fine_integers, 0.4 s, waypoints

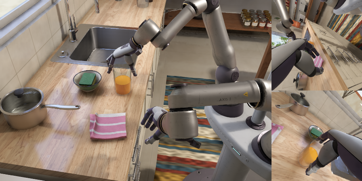R 521 -360 118, 0 0 -100, 80 -61 0, 106, tips 17 -12 136, 28 114 138, 5 114 138, -18 115 134. L 562 48 134, 40 -29 -87, 53 85 -4, 46, tips 17 -20 137, 25 -82 138, 5 -83 137, -15 -83 134. Camera 815 556 781, -29 -72 -63, -93 37 0
52074,-36034,11849,28128,13952,-12,10560,1681,-1170,13588,2829,11387,13759,550,11443,13765,-1753,11495,13436,56230,4805,13382,7142,25481,-2426,4553,1666,-2036,13663,2528,-8214,13776,550,-8264,13740,-1465,-8297,13397

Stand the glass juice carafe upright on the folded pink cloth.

52075,-36031,11861,28128,13954,-12,7224,1697,889,13690,2640,9475,13843,550,9333,13770,-1577,9552,13419,56231,4810,13382,7138,25481,-2424,4549,1683,-2002,13653,2482,-8225,13772,550,-8271,13736,-1509,-8299,13394
